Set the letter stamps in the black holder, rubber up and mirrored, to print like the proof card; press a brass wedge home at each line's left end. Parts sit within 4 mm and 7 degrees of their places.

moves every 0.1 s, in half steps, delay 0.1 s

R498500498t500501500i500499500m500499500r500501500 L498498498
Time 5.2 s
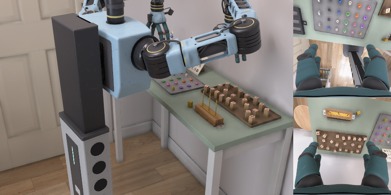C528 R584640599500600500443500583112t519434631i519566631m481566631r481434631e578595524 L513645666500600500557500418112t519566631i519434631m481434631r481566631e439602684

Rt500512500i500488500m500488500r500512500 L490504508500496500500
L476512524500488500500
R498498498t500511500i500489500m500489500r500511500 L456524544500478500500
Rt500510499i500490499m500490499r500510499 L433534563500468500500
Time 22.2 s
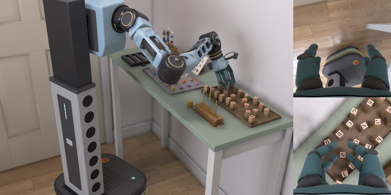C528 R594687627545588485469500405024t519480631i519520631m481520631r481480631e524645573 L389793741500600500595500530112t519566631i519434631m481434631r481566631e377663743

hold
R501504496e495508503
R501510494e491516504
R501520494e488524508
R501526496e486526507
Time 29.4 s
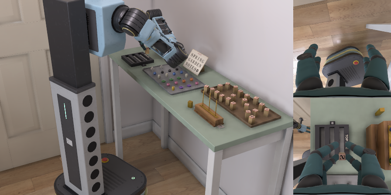C528 R499680737480588544590498544014t519485631i519515631m481515631r481485631e533660646 L389793741500600500595500530112t519566631i519434631m481434631r481566631e377663743

hold
Rm500495498
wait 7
Rr500505499
hold
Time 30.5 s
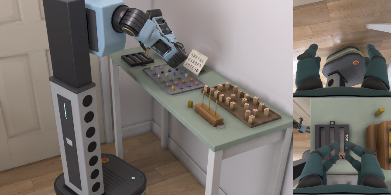C528 R499680737480588544590498544014t519485631i519515631m481515631r481485631e533660646 L389793741500600500595500530112t519566631i519434631m481434631r481566631e377663743

hold
hold
hold
Rm500495499r500506498
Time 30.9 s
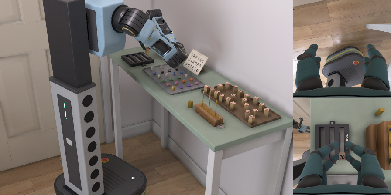C528 R499680737480588544590498544014t519485631i519515631m481515631r481484631e533660646 L389793741500600500595500530112t519566631i519434631m481434631r481566631e377663743

hold
hold
R501506496m500495499
R501514496
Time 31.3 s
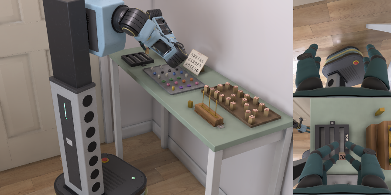C528 R499680737480588544590498544014t519485631i519515631m481515631r481485631e533660646 L389793741500600500595500530112t519566631i519434631m481434631r481566631e377663743

R501522496500500498500
R500524498
R500524498502500498500m500495498r500506498
R500524498502500498500
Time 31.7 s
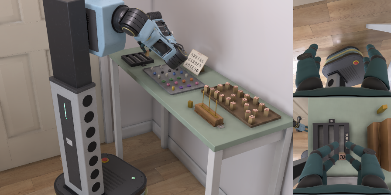C528 R499684737481588544590498544014t519485631i519515631m481515632r481485631e533661645 L389793741500600500595500530112t519566631i519434631m481434631r481566631e377663743

R501518496
hold
Rr500506497
hold
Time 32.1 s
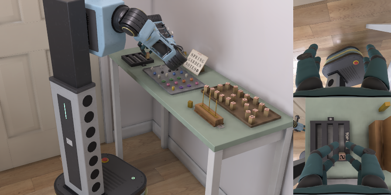C528 R499687737481588545590497544014t519485631i519515631m481515631r481485631e532662643 L389793741500600500595500530112t519566631i519434631m481434631r481566631e377663743

hold
Rm500494498
Rr500505498
hold
Rr500505499
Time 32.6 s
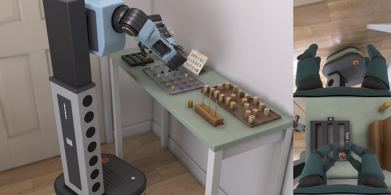C528 R499687737482588545590497544014t519485631i519515631m481516631r481485630e532662643 L389793741500600500595500530112t519566631i519434631m481434631r481566631e377663743

hold
Rm500494497
hold
hold
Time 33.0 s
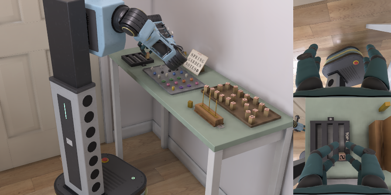C528 R499687737482588545590497544014t519485631i519515631m481515631r481485631e532662643 L389793741500600500595500530112t519566631i519434631m481434631r481566631e377663743

Rm500494498
hold
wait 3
Rm500494499
hold
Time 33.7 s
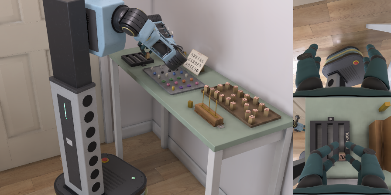C528 R499687737481588545590497544014t519485631i519515631m481515631r481485631e532662643 L389793741500600500595500530112t519566631i519434631m481434631r481566631e377663743

hold
hold
hold
Rr500506498
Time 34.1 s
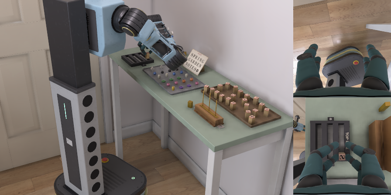C528 R499687737482588545590497544014t519485631i519515631m481515631r481485631e532662643 L389793741500600500595500530112t519566631i519434631m481434631r481566631e377663743

R498500498
R498504498502504498500
R499510496502506498500
R499514496
R499514496r500507498
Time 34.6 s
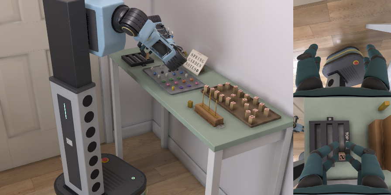C528 R499688737483587546591496542014t519485631i519515631m481515631r481485631e532662643 L389793741500600500595500530112t519566631i519434631m481434631r481566631e377663743

R501514494
R502512492m500495498
R502508492
R502506492
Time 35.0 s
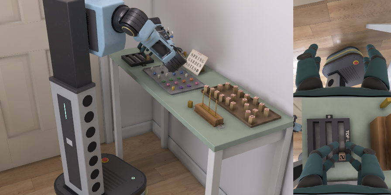C528 R499690736483587546591496541014t519485631i519515631m481515631r481485631e532663641 L389793741500600500595500530112t519566631i519434631m481434631r481566631e377663743

R501506494
R501506496
Rm500494498
Rr500506498
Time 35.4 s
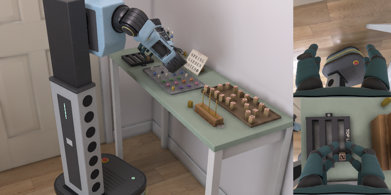C528 R499691736483587546591496541014t519485631i519515631m481516631r481485631e531664640 L389793741500600500595500530112t519566631i519434631m481434631r481566631e377663743

hold
hold
Rm500493497r500505498
hold
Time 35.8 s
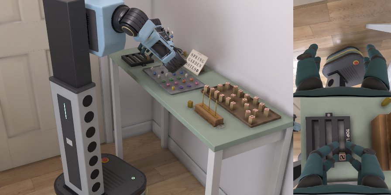C528 R499692736483587546591496541014t519485631i519515631m481516631r481485631e531664640 L389793741500600500595500530112t519566631i519434631m481434631r481566631e377663743

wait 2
Rm500494498
Rt500495500i500505500m500499499r500500499
Rm500500499r500499499
Rm500501499r500499499
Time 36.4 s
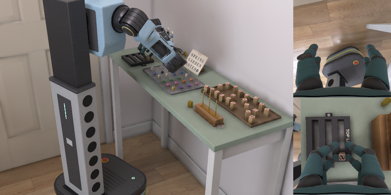C528 R499692736483587546591496541016t519484631i519516631m481515631r481484631e531664640 L389793741500600500595500530112t519566631i519434631m481434631r481566631e377663743

Rm500502499r500499499
R500490498r500498499
R501468496m500503500r500498500
R512446482m500503501r500497501
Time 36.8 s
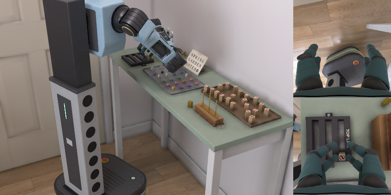C528 R499691736483587546591496541024t519480631i519520631m481517630r481483630e531664640 L389793741500600500595500530112t519566631i519434631m481434631r481566631e377663743

R531434453r500498501
R554442420
R573460389498498500500e549474394
R585480371e548464363
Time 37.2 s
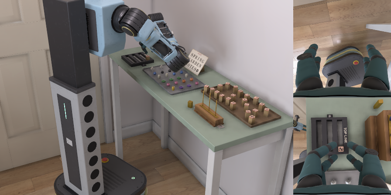C528 R504682730483587546591496541024t519480631i519520631m481520631r481480631e535661636 L389793741500600500595500530112t519566631i519434631m481434631r481566631e377663743

R591492362498496502500
R594498359
R594500359
R592500360496498501500
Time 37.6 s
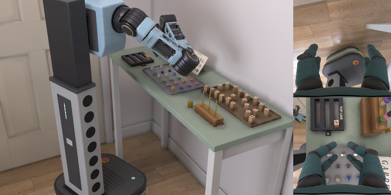C528 R519679707482587546591496542024t519480631i519520631m481520631r481480631e543654611 L389793741500600500595500530112t519566631i519434631m481434631r481566631e377663743

R589502364496496501500
R581500370
R572500385498494500500e490238432
R567498398498496500500e477266473
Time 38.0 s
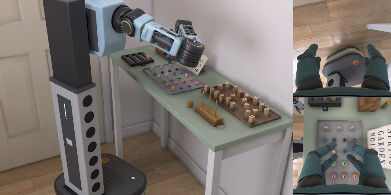C528 R534679684481587545590497544024t519480631i519520631m481520631r481480631e543628583 L389793741500600500595500530112t519566631i519434631m481434631r481566631e377663743

R573496399e458332485
R584496385
R591498370498500500500
R594498361
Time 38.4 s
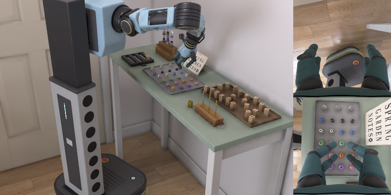C528 R546679667480588544589498546024t519480631i519520631m481520631r481480631e537594578 L389793741500600500595500530112t519566631i519434631m481434631r481566631e377663743

R592500358498498502500
R592500360
R592500360498498502500
R592500360496496501500
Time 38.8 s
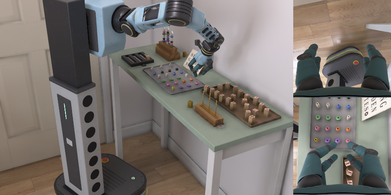C528 R562679643479588544589498546024t519480631i519520631m481520631r481480631e529589573 L389793741500600500595500530112t519566631i519434631m481434631r481566631e377663743

R590502360
R589504362
R586508367
R577520380496498501500
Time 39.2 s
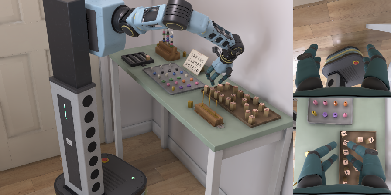C528 R578679619478588543588499547024t519480631i519520631m481520631r481480631e529592571 L389793741500600500595500530112t519566631i519434631m481434631r481566631e377663743

R562532401
R541544435
R520544465498498500500
R505530487
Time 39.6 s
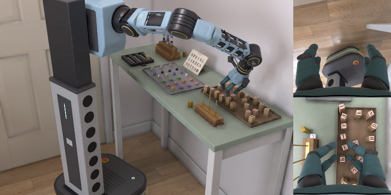C528 R590683601477588542588500548024t519480631i519520631m481520631r481480631e534601573 L389793741500600500595500530112t519566631i519434631m481434631r481566631e377663743

hold
hold
R498500500498500500500
hold
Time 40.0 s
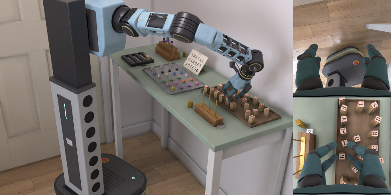C528 R591687600477588542587500548024t519480631i519520631m481520631r481480631e536604573 L389793741500600500595500530112t519566631i519434631m481434631r481566631e377663743

hold
R498504498
R497510493498500500500
R497516493
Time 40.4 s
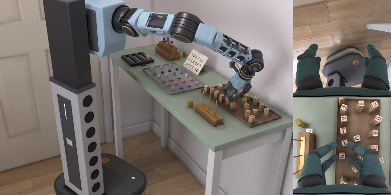C528 R591687599477588541587500548024t519480631i519520631m481520631r481480631e536604573 L389793741500600500595500530112t519566631i519434631m481434631r481566631e377663743

R499520496
R498520500
R498518502
hold
